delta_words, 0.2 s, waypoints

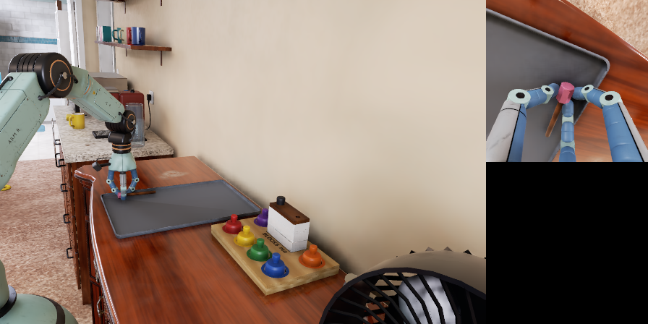R -375 501 1156, 0 100 0, -32 0 95, 18, tips 0 -20 146, 11 9 144, -13 9 144. Base. Camera 1480, 2 30 95, 100 -6 0

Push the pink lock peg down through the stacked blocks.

R right 0 close 15t500512495i498492498m503494498 B500500500
